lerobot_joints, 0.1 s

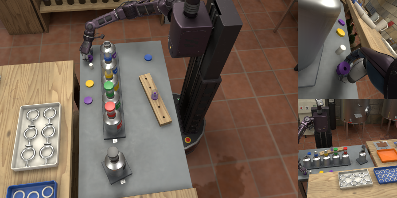R joints 53 36 -64 48 103 -53 -69, 572 -226 31, 0 0 -100, 51 86 0, 37, tips 12 11 105, 20 61 106, 5 61 105, -8 34 55, -18 33 50. Torso joints 701. Base. Camera 369 866 1250, -10 -52 -85, -99 12 4
{"j1.pos": 52.6, "j2.pos": 36.3, "j3.pos": -64.0, "j4.pos": 47.6, "j5.pos": 102.9, "j6.pos": -52.8, "j7.pos": -68.9, "grip.pos": 46, "thumb_x.pos": 12.4, "thumb_y.pos": 11.4, "thumb_z.pos": 104.5, "index_x.pos": 20.2, "index_y.pos": 60.6, "index_z.pos": 105.6, "middle_x.pos": 5.4, "middle_y.pos": 61.3, "middle_z.pos": 105.4, "ring_x.pos": -8.0, "ring_y.pos": 33.8, "ring_z.pos": 55.3, "little_x.pos": -18.2, "little_y.pos": 32.9, "little_z.pos": 49.6, "t1.pos": 700.7, "forward.pos": 0.0, "left.pos": 0.0, "turn_left.pos": 0.0}

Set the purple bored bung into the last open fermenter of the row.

{"j1.pos": 54.5, "j2.pos": 38.6, "j3.pos": -67.7, "j4.pos": 51.3, "j5.pos": 104.7, "j6.pos": -51.7, "j7.pos": -66.3, "grip.pos": 26, "thumb_x.pos": 13.4, "thumb_y.pos": 20.9, "thumb_z.pos": 103.6, "index_x.pos": 19.5, "index_y.pos": 58.6, "index_z.pos": 104.9, "middle_x.pos": 5.4, "middle_y.pos": 57.5, "middle_z.pos": 104.2, "ring_x.pos": -8.0, "ring_y.pos": 33.8, "ring_z.pos": 53.3, "little_x.pos": -17.2, "little_y.pos": 32.9, "little_z.pos": 47.7, "t1.pos": 701.4, "forward.pos": -0.1, "left.pos": 0.2, "turn_left.pos": 0.0}
